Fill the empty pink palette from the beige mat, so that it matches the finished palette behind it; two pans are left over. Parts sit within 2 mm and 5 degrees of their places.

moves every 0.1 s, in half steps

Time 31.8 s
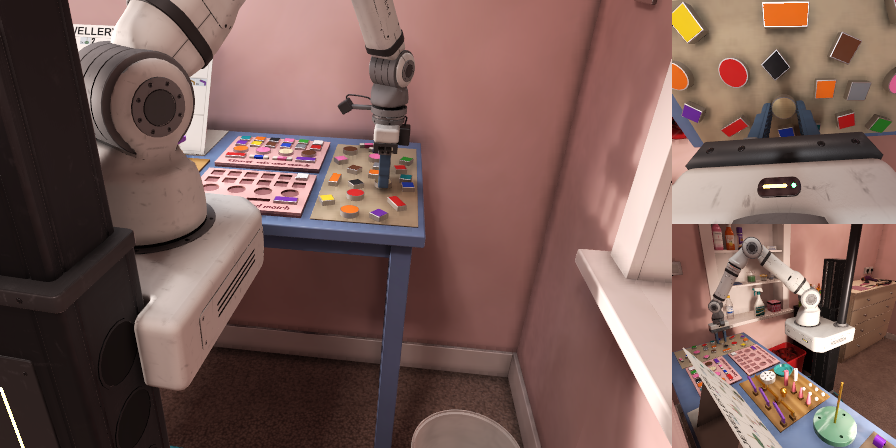C528 R528612500500600500514500599035e490480457

R474460496
R449462492
R423470487
R403484483
R393494482
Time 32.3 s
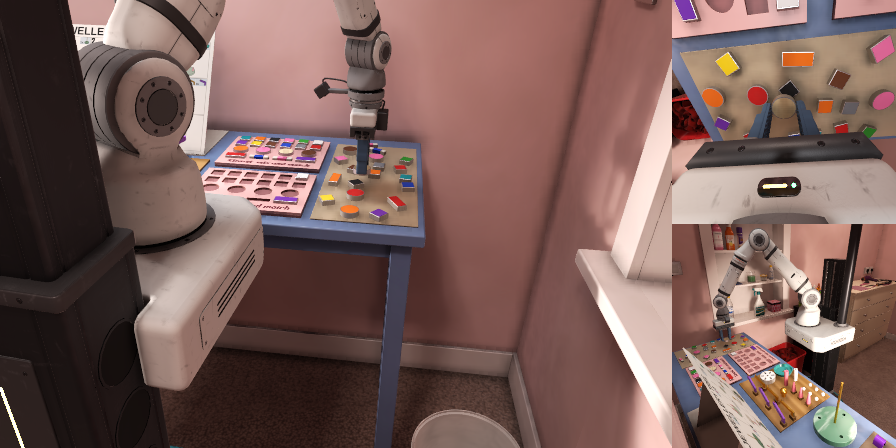C528 R514605498501600500514500599035e481471454

R391500481
R391498481
R391498481
R391498481
R394502483
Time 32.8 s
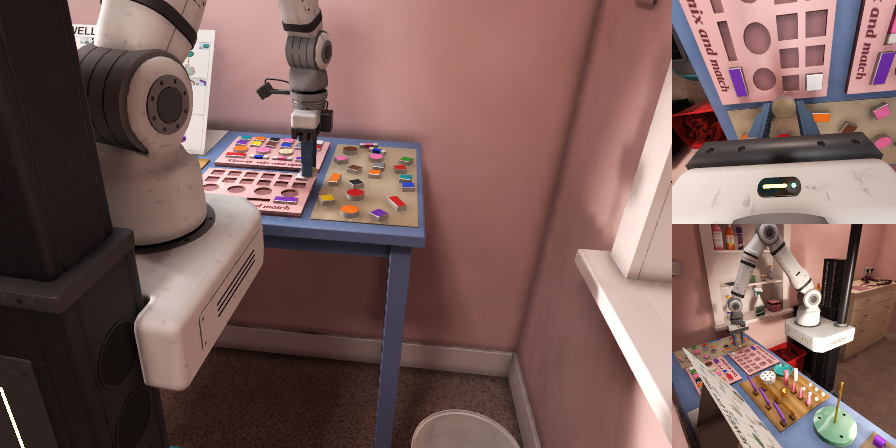C528 R486605493501600500514500599035e466464453

R401502484
R418506486
R436508488500498500500
R459512492
R477512496
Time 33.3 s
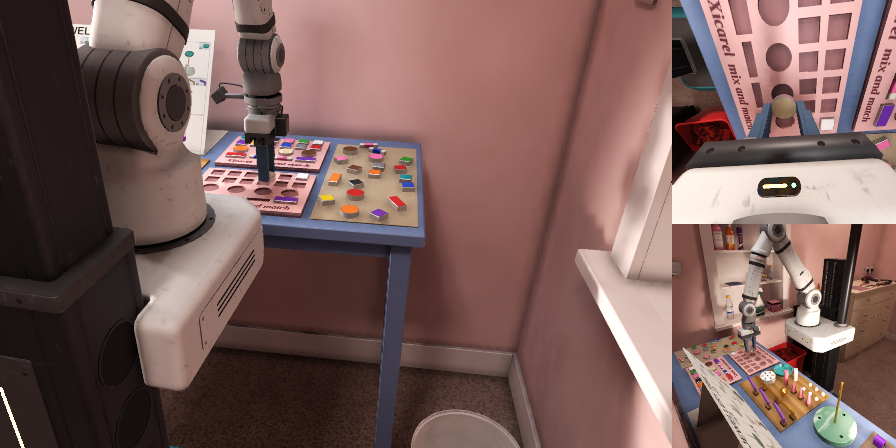C528 R467606490501600500514500599035e456462454

R491512498
R497508500
hold
hold
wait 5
R501506499
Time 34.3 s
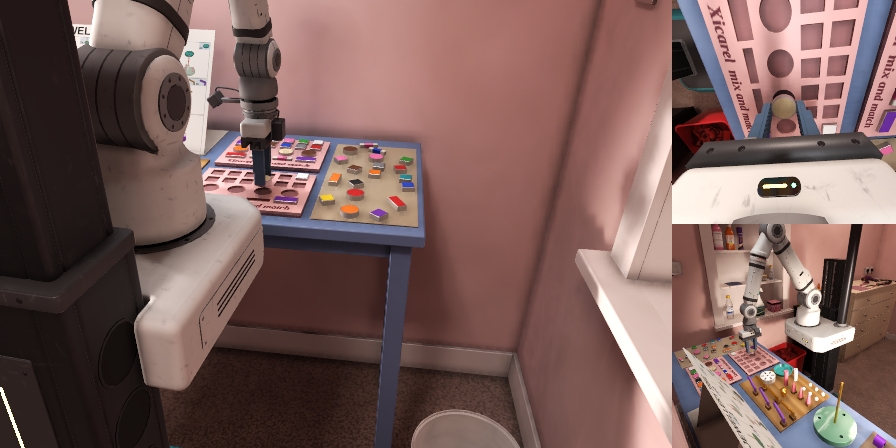C528 R466608490500600500514500599035e456463456

R501512499
R501516499
R500516500
R500514500
R500510500
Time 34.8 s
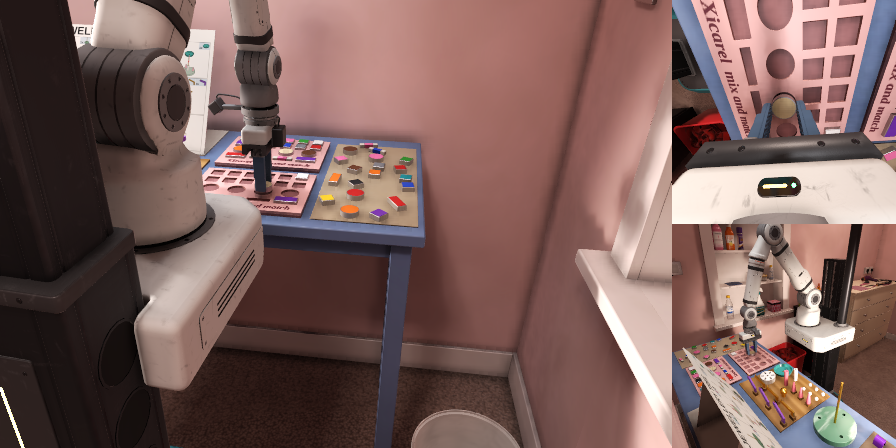C528 R466612490500600500514500599035e457466459

R500506500
R499506499
R500506500
R500508500500500500510
R500506500500500500504
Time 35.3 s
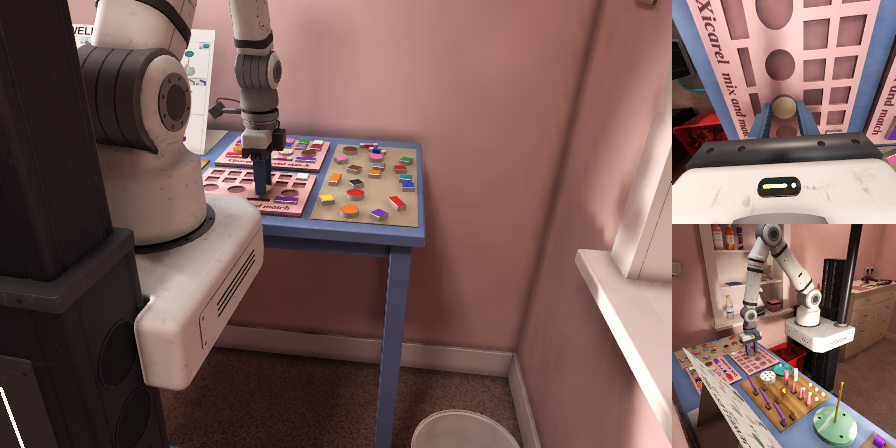C528 R466614490500600500514500599038e458467460

hold
hold
hold
hold
R500490500
R503480500
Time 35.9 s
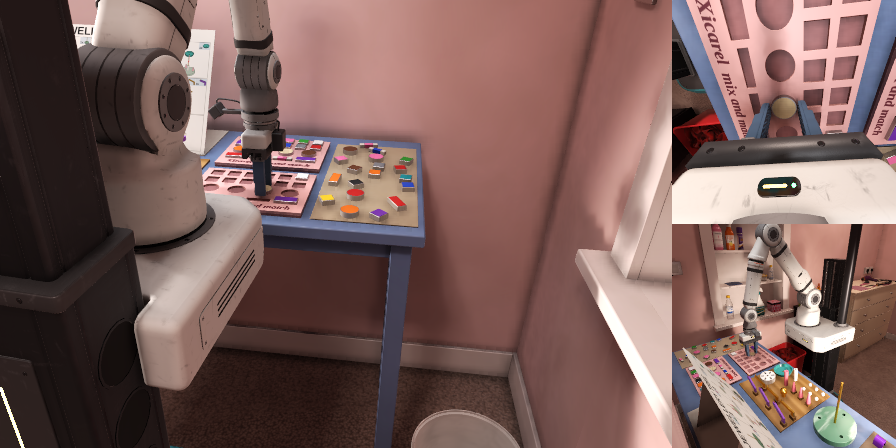C528 R466613490500600500514500599039e457467460

R511466502500496500500
R524462506499488501500
R550464513500480500500
R573472517500472500494
R593484522500468500500
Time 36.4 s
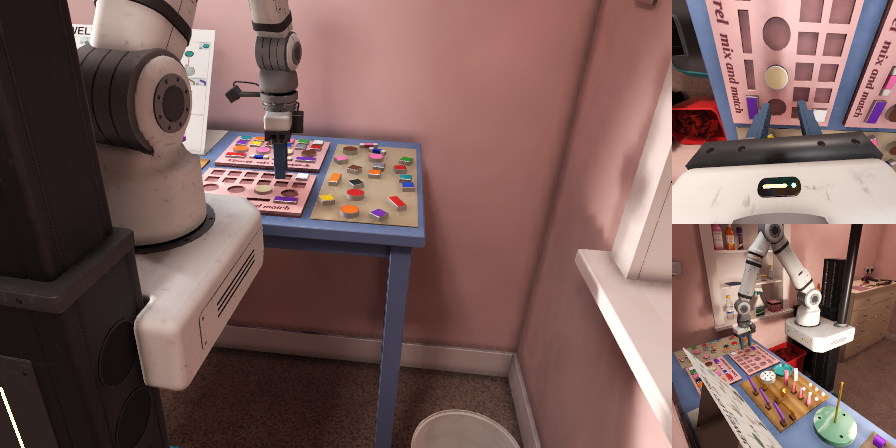C528 R477605492500600500498500600034e461463454

R601494526500468500500
R603502525500468500500
R603504525500466500500
R602506524500466500500
R595510523500468500500
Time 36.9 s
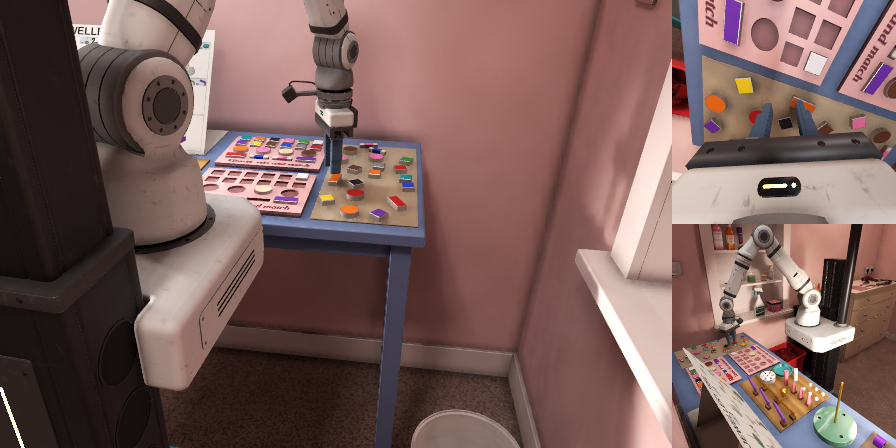C528 R503605499500600500470500595033e474469455

R576512517500470500500
R556512512501474499500
R532510507501482499500
R514508505
R503504503500496500500
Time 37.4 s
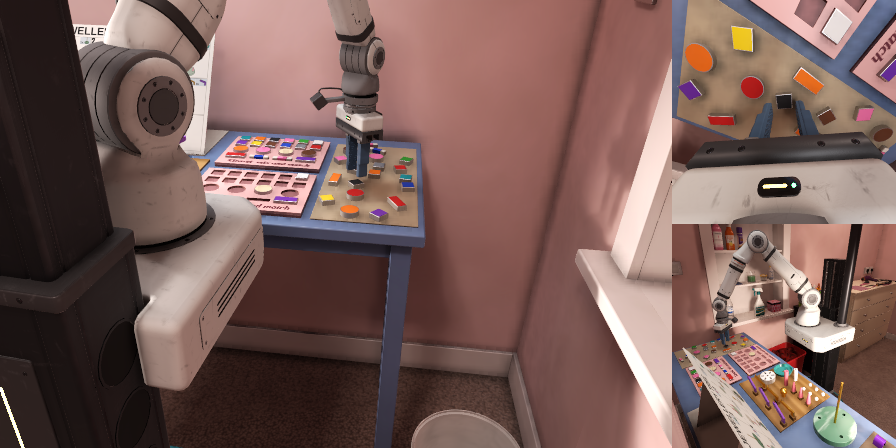C528 R514608501500600500455500589033e482474457

hold
R499500499500500500500
hold
hold
R500506500
R501514499
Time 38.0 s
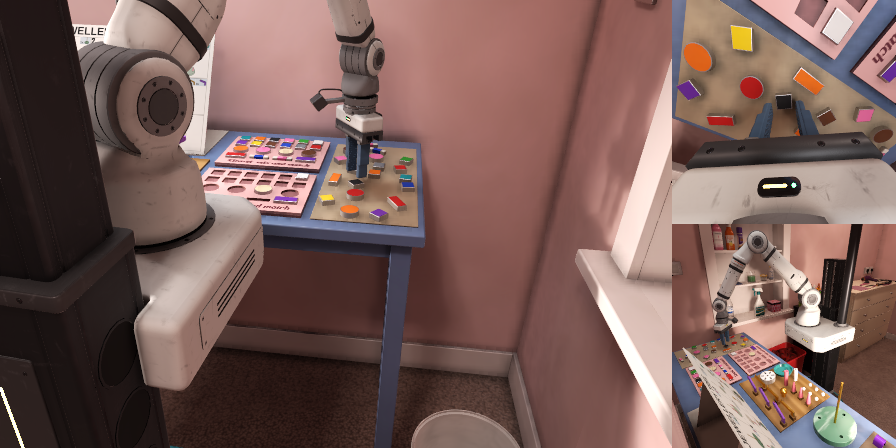C528 R513609501500600500455500589033e482474457

R501522499
R500524500
R500522500
R500516500
R500510500
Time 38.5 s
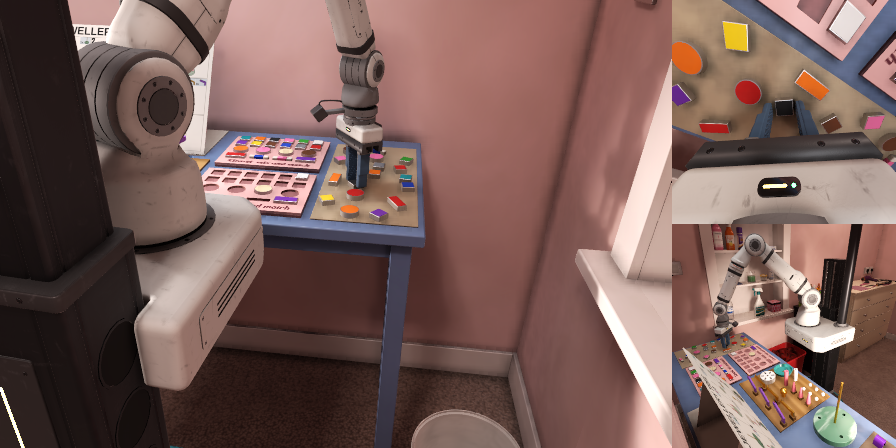C528 R514614501500600500455500589033e484477459

R500504500
hold
R500500500500500500487
hold
hold
hold
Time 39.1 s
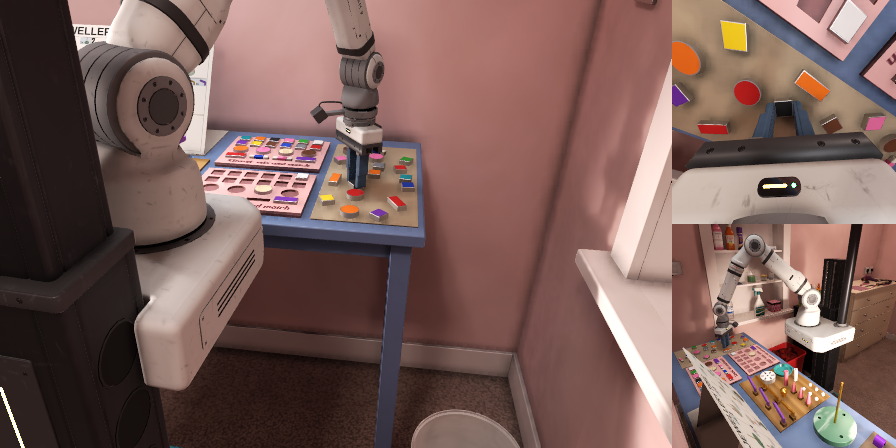C528 R513614501500600500455500589025e484478460

hold
hold
R500498500500500500494
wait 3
R500490500
R499480499500502500500
R489466501500506500500
R472460504500510500500
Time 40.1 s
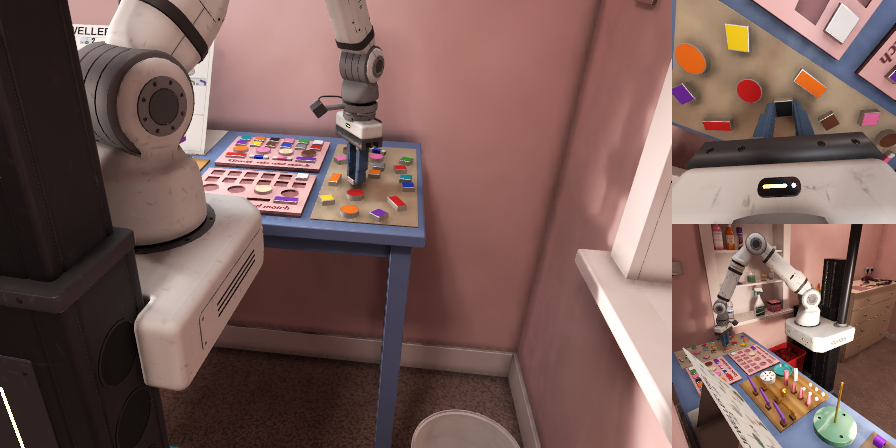C528 R513611501500600500456500590025e482476458

R441462512500516500500
R414472515500524500500
R392484519500528500500
R385492521500528500500
R379500521500528500500
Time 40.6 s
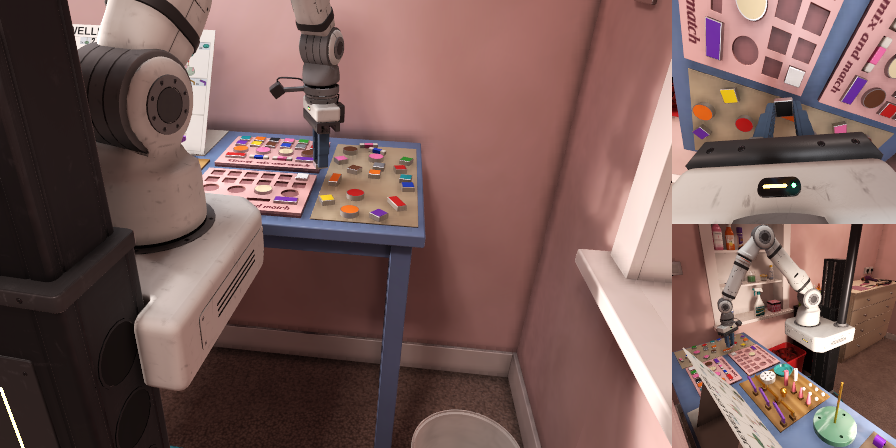C528 R492605505500600500475500597025e469469458

R379500521500528500500
R384502519500528500500
R392502519499528501500
R410506516500528503500
R430508512501528501500
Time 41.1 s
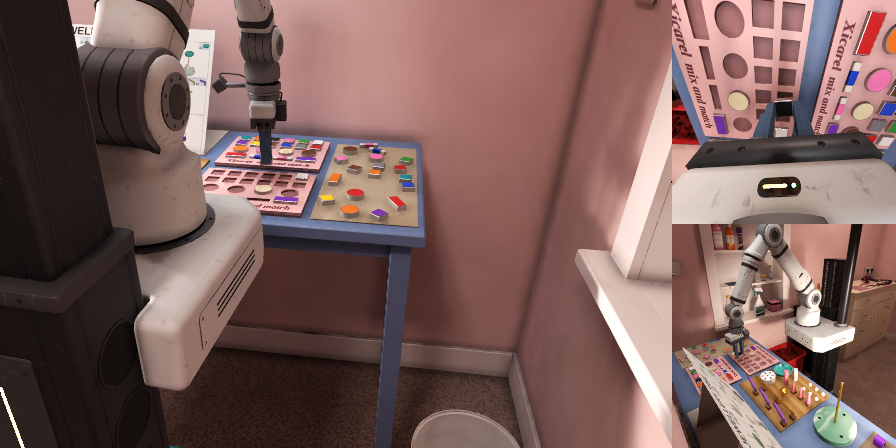C528 R464605510500600500499500600025e453468462

R456512507500526500500
R475512504500520500500
R490512502500512500500
R496508502501506501500
hold
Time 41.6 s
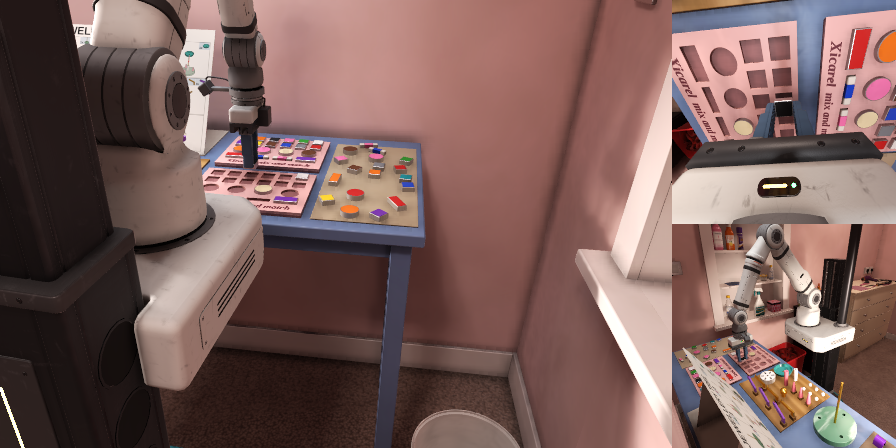C528 R457608511500600500514500599025e450469464

hold
hold
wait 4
R501504499
R501510499
R500516500
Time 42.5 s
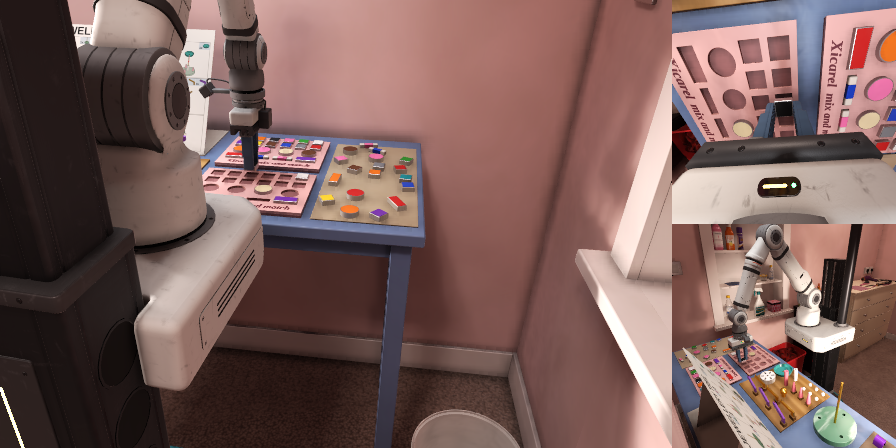C528 R457609511500600500514500599025e450470465

R500516500
R499514499
R500510497
R500508500
R500506500
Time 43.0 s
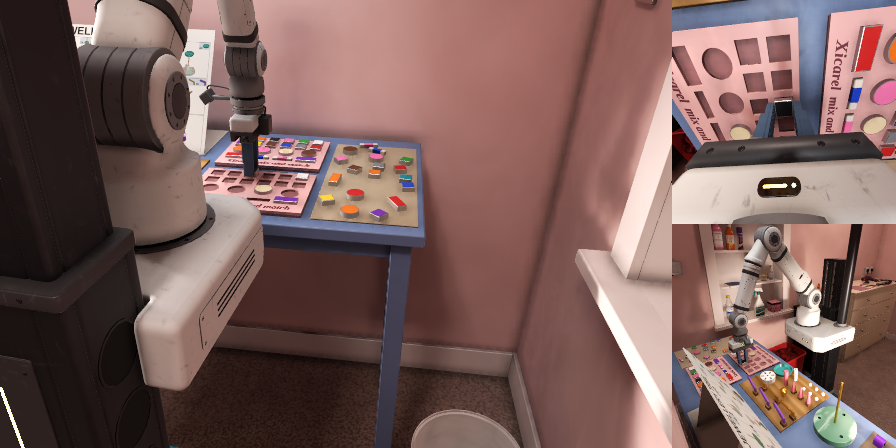C528 R457613511500600500514500599025e451472467

R500506500
R500506500500500500510
R500506500500500500504
R500502500
hold
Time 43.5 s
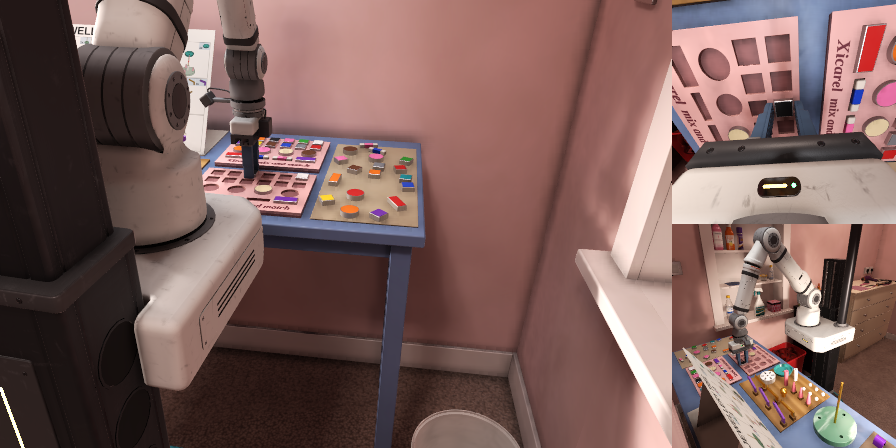C528 R457614511500600500514500599029e451473468

hold
hold
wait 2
R500490500
R501480501
R512468505500494500500
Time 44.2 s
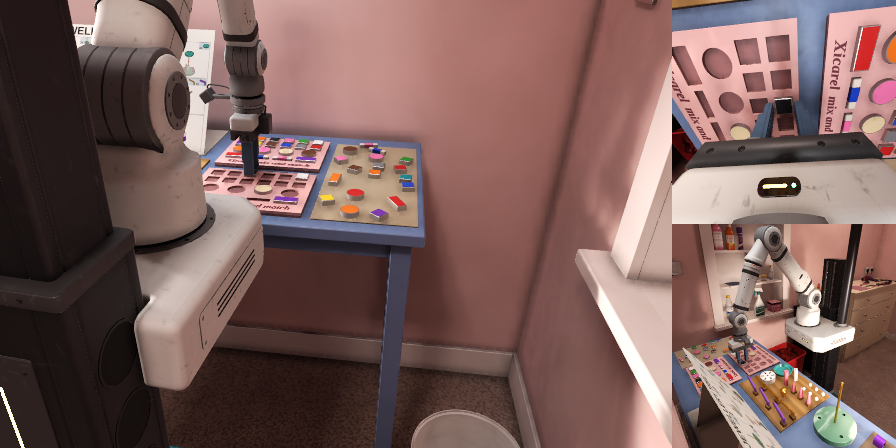C528 R458611511500600500514500599029e451471467

R525462511500488500500
R552464525500480500500
R577474540500474500504
R598486550500468500500
R605496554500468500500
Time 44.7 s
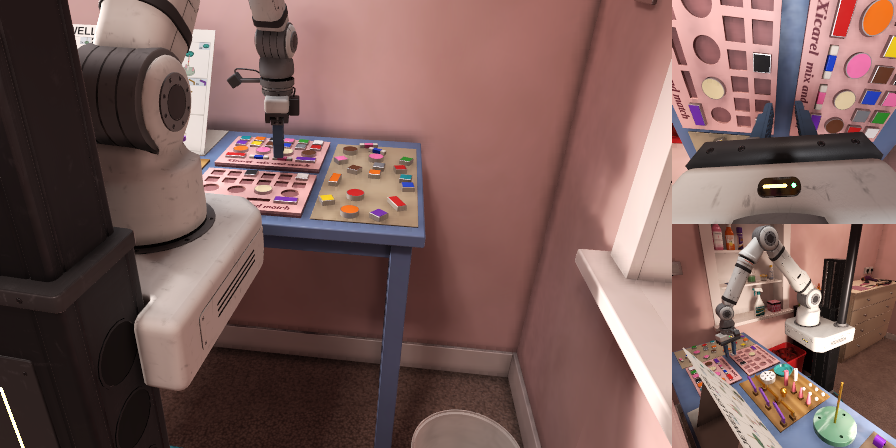C528 R474605519500600500493500600033e458471465

R609500555500468500500
R609502555500468500500
R605506554500466500500
R598510550501468499500
R579512541501470499500
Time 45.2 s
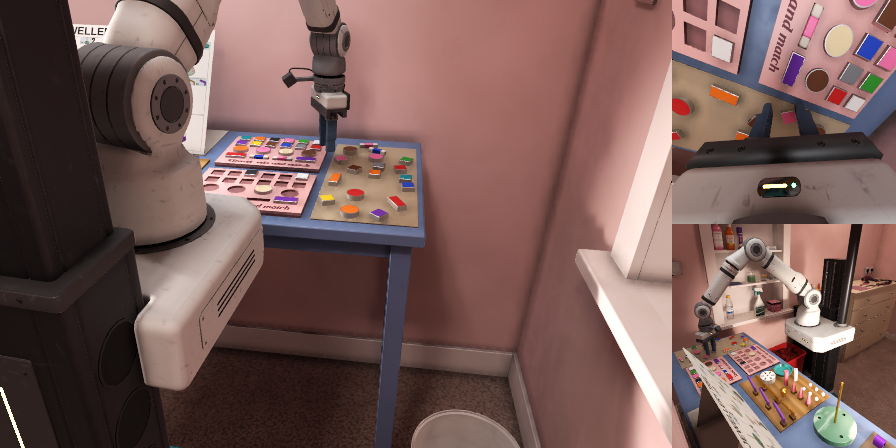C528 R500606533500600500466500594033e472482471

R558512528501474499500
R533510517500482500500
R516508509
hold
R500502500501500499500
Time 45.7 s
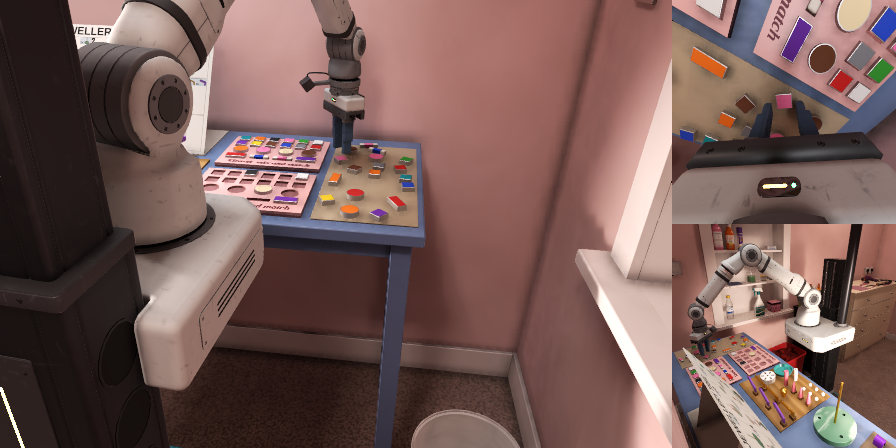C528 R506608536499600500456500590033e476488473

hold
hold
R500498500
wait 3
R500506500
R500514500
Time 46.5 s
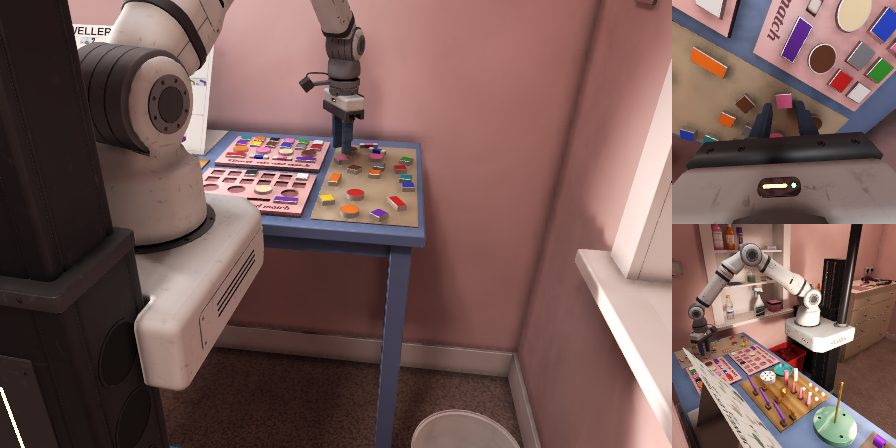C528 R506608536500600500456500590033e476488473

R500522500
R501524501
R500520500
R500516500
R500508500
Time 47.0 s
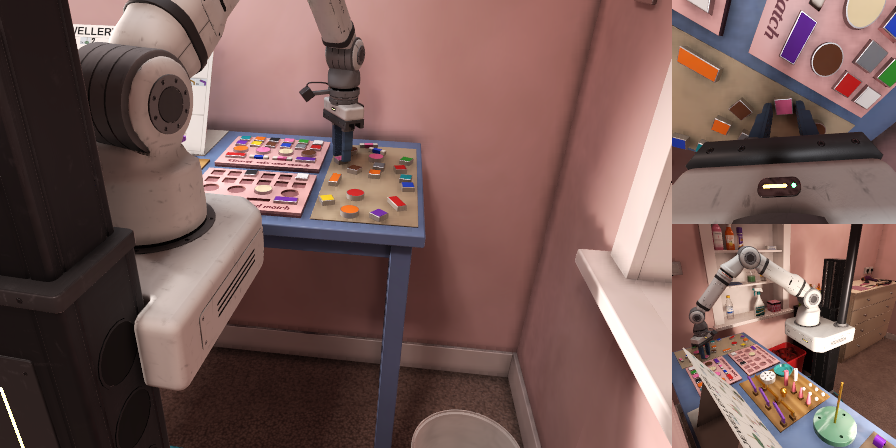C528 R506613536500600500456500590033e477491475

R500504500
hold
R499500499500500500487
R500500500
hold
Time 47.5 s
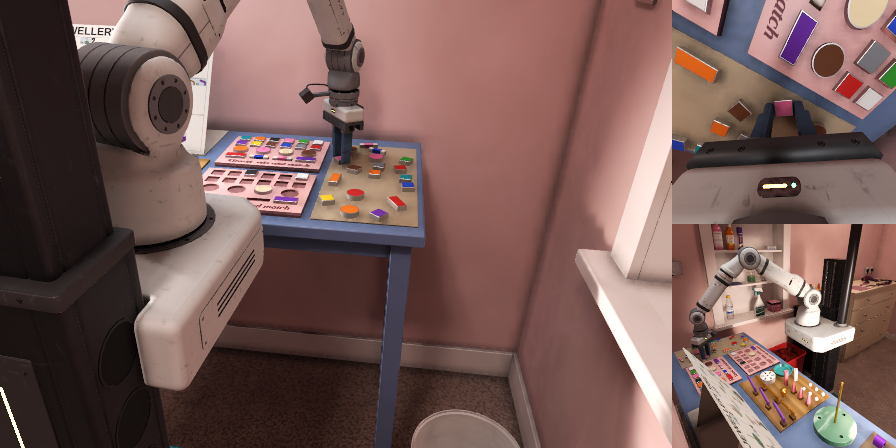C528 R506614536500600500456500590026e477491475

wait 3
R500500500500500500494
hold
hold
R500490500
R499480499
R491466492500504500500
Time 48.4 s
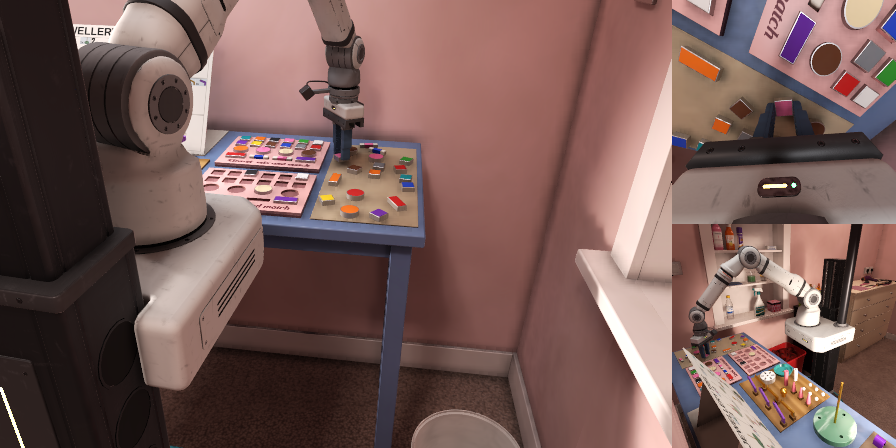C528 R506612536500600500456500590025e477490475

R479460484500510500500
R457462473500518500500
R438470461500524500500
R424482450499526499500
R418492445497528500500
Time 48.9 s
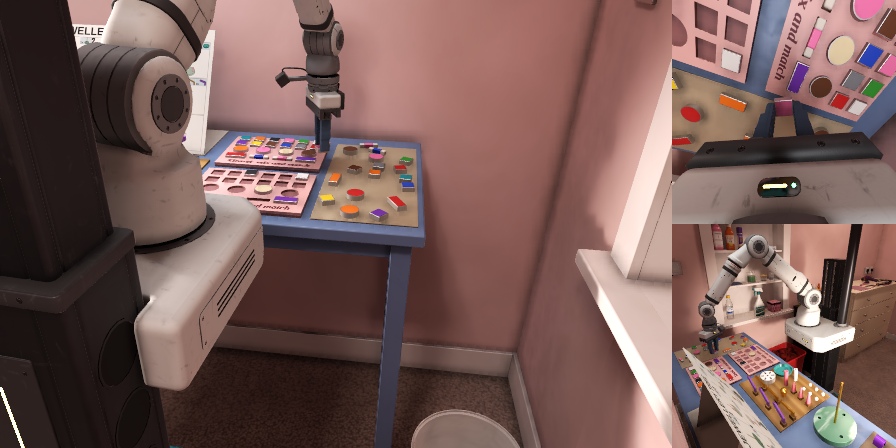C528 R493605527501600500472500596025e470479469

R415498442499528501500
R415500442500528500500
R416500444500528500500
R421502448500528500500
R435506458499528501500
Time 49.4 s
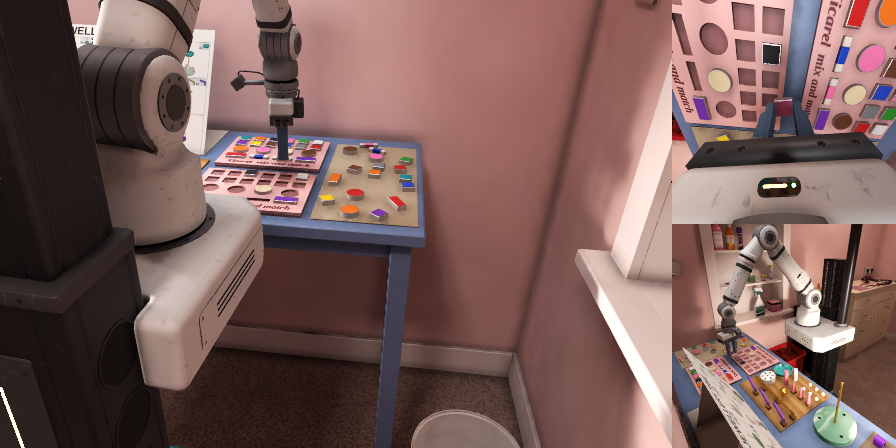C528 R473605513501600500497500600025e459470463

R451508467499528501500
R469512480500524500500
R481512488500520500500
R491512495500512500500
R497508497
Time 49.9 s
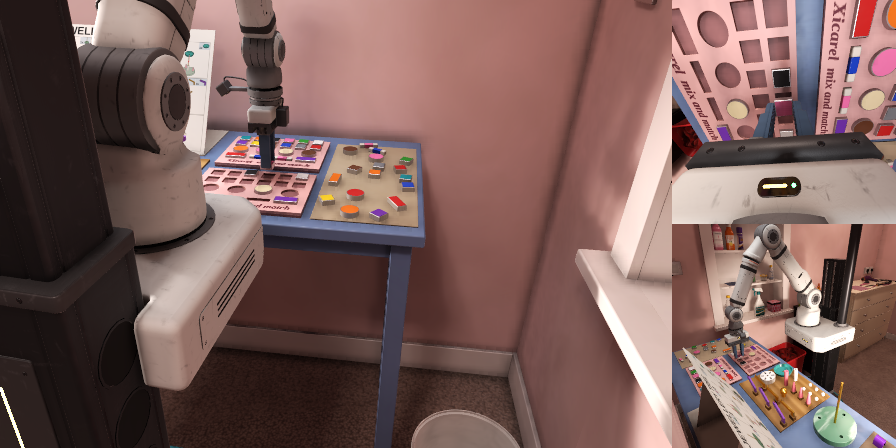C528 R467608510500600500514500599025e455469463

hold
hold
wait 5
R500506500
R501510499500502500500
R501516499
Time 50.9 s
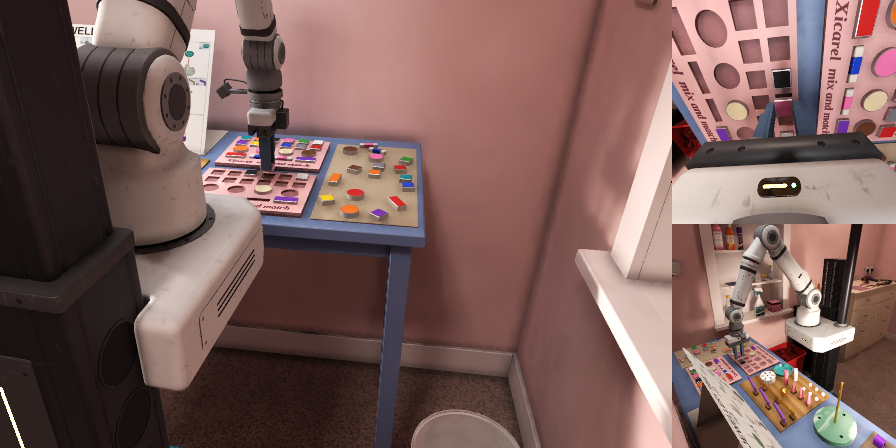C528 R467609510500600500514500599025e456470464

R501516499
R500514500
R501510501
R500508500
R500506500
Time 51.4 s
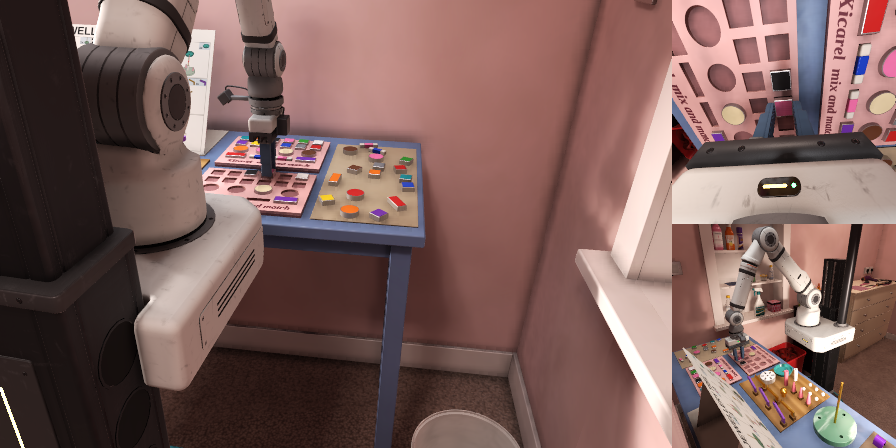C528 R467612510500600500514500599025e456472466

R500506500
R500508500500500500510
R500506500500500500504
hold
hold
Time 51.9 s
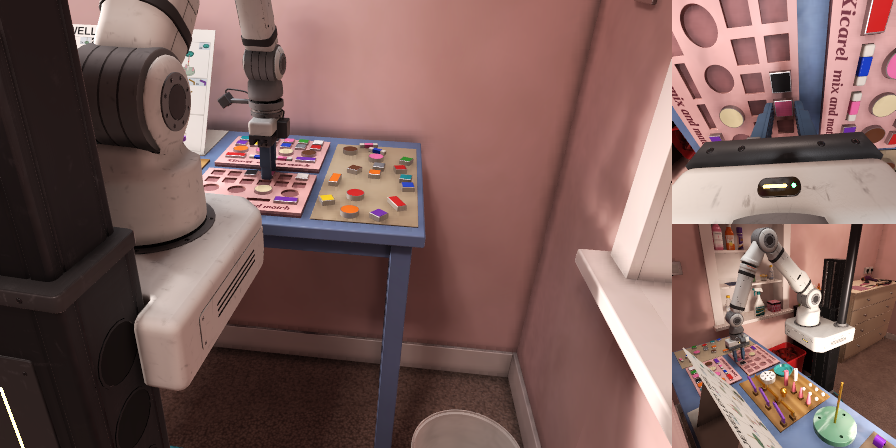C528 R467614510500600500514500599029e456473467

hold
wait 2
R500490500
R501480499
R510468501500502500500
R523462507500504500500
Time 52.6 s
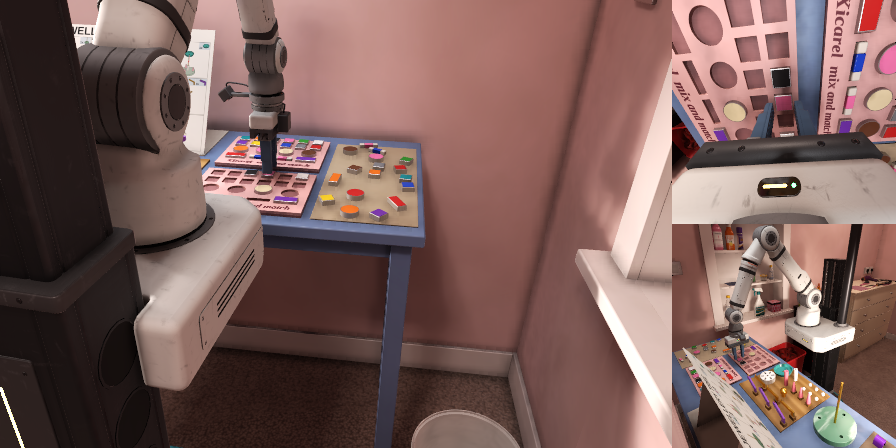C528 R468609510500600500515500599029e456471465

R551464518500508500500
R574472526500510500504
R592484532500512500500
R601494534500514500500
R604500534500514500500
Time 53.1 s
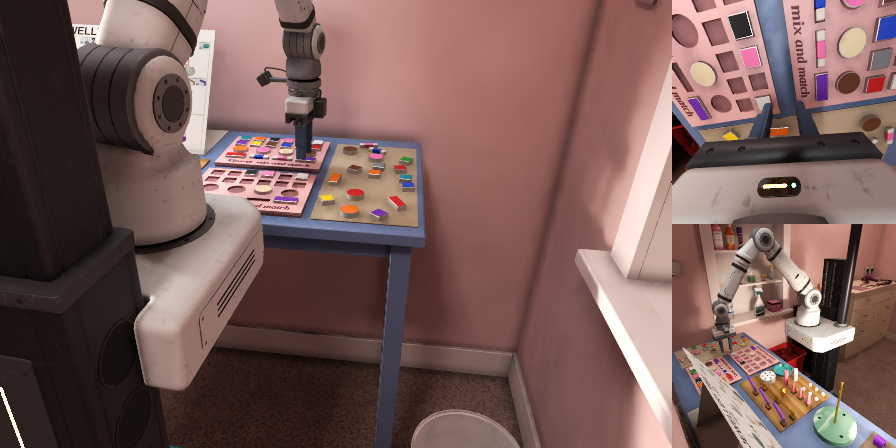C528 R488604517500600500525500597033e465472463

R605500535500514500500
R604500534500512500500
R604500534501512499500
R604500534501512499500
R605500535501514499500
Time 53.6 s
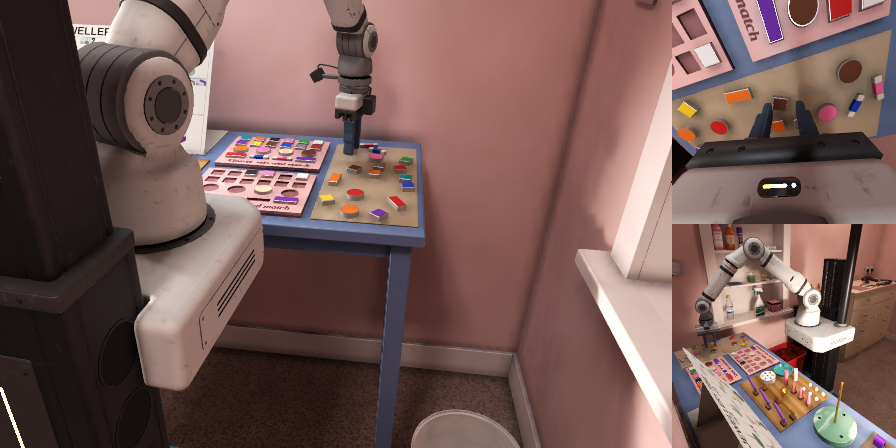C528 R514604525500600500535500594033e479481466

R604502537500514500500
R603504535500512500500
R600506533501512499500
R594508530501512499500
R575512524500512497500
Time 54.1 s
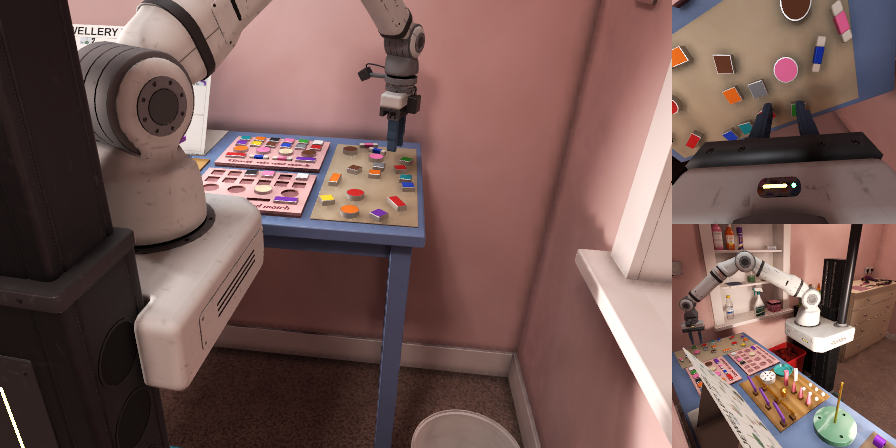C528 R539606534499600500545500589033e491496470

R555514520499510499500
R530512511500508500500
R514508505
R504504501
hold
